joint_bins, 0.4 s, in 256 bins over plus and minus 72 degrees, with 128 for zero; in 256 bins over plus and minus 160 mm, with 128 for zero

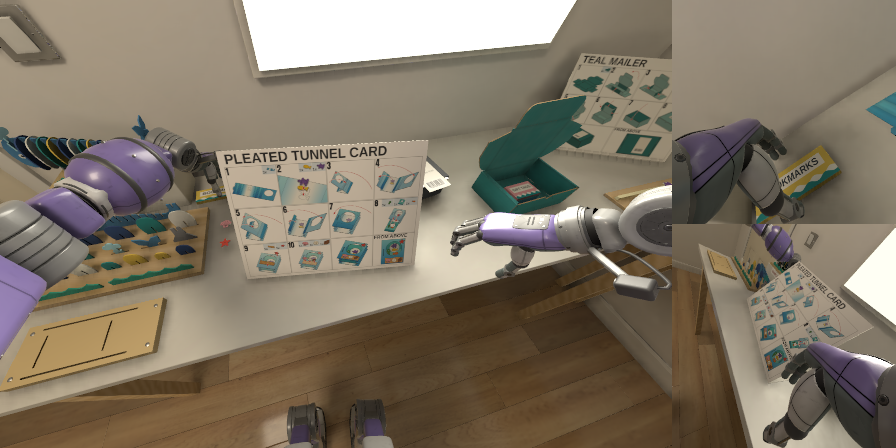R joints 89 101 -87 132 96 -37 -27, 331 -293 940, 0 0 -100, 65 76 0, 68, tips 15 5 125, 21 88 125, 4 88 125, -12 89 122. L joints 86 37 -70 53 49 -48 39, 684 322 848, 0 -1 -100, -97 -24 0, 68, tips 15 -6 124, 21 -88 125, 4 -89 126, -12 -89 122. Torso joints 452. Base. Camera 150 -5 1329, 59 -4 -80, -7 -100 0

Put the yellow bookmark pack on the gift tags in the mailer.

128 128 128 128 128 128 128 182 128 128 128 128 128 128 128 128 128 128 128 128 125 123 128 118 128 135 125 180 128 128 128 128 128 128 128 128 128 128 128 128 128 128 128 128
